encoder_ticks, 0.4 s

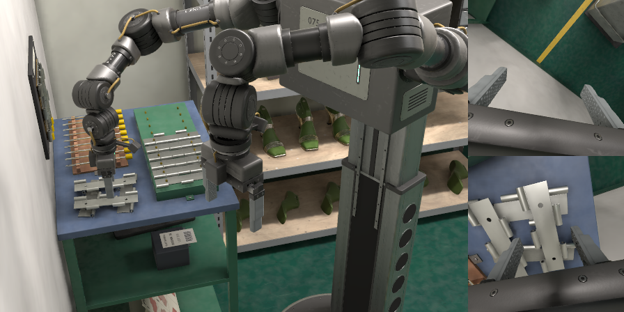R joints 66 55 -91 78 -66 -9 144, 494 -477 67, 0 0 -100, 53 85 0, 72. L joints 121 14 -123 79 -72 34 151, 601 186 414, 0 0 -100, 0 100 0, 110. Torso joints 882. Base. Camera 1184 882 1105, -54 -64 -54, -75 66 -2
2799,2669,1008,2932,1294,1943,3682,72,3428,2206,645,2944,1231,2440,3771,110,882,0,0,2048

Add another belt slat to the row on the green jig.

2792,2657,988,2910,1321,1949,3674,72,3427,2206,645,2944,1232,2440,3771,110,883,0,0,2048
